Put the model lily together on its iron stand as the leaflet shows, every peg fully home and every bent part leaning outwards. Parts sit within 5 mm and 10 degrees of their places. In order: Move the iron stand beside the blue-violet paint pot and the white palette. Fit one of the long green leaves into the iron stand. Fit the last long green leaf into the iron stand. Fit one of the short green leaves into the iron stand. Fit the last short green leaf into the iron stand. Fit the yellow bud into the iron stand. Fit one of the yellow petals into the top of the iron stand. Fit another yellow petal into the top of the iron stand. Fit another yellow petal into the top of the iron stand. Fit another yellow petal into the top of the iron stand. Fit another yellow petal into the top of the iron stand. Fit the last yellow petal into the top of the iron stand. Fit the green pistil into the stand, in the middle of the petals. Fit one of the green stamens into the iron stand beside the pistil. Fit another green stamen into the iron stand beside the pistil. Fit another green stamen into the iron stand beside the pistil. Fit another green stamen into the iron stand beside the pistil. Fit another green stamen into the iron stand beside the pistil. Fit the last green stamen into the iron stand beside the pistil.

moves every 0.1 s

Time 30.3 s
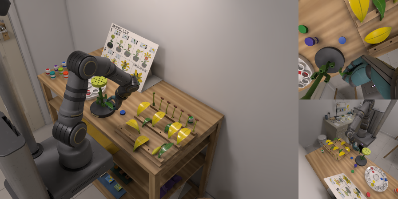C539 R440723521417531546518593469000t513535602i518547604m504545601e433630463

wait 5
R500500500
R500500501
hold
hold
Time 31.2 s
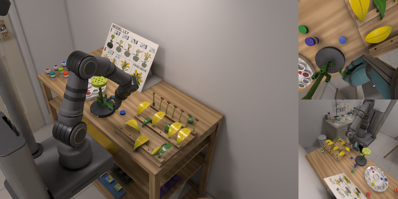C539 R439723521417531546518593469000t513535602i518547604m504545601e433630463

hold
R497501506502501498500
R493502511505503497500
R491502515506504496500
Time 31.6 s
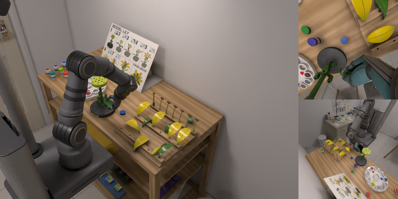C539 R438723523418531548519594471000t513535602i518547604m504545601e432630463

R491502515506504496500
R492503513505503497500
R494504510505502498500
R496503506
